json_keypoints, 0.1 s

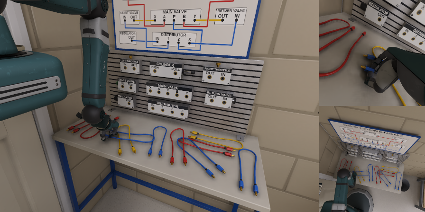R 439 132 -3, 2 26 -97, 100 -6 0, 0, tips 18 35 106, 19 57 106, 7 43 67. Camera -62 -390 466, 82 42 -39, 46 -89 2
{"arm": {"points": [437.0, 101.4, 112.5, 429.1, 133.0, -3.4, 449.1, 131.8, -3.4], "thumb": [18.0, 35.4, 105.9], "index": [18.6, 56.9, 106.4], "middle": [6.7, 43.5, 67.4]}}

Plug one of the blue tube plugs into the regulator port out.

{"arm": {"points": [437.0, 101.4, 116.5, 429.2, 133.0, 0.6, 449.1, 131.8, 0.6], "thumb": [20.6, 52.5, 95.6], "index": [22.5, 40.8, 97.0], "middle": [6.7, 43.5, 64.8]}}
